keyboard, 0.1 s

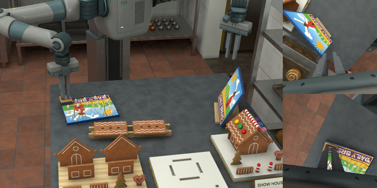R -313 989 1601, 0 100 0, 87 0 50, 11. L 424 809 1681, 0 100 0, -81 0 58, 22. Base. Camera 1048, 2 52 85, 100 -3 0

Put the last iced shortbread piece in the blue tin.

R> d1 r1 w1 x3
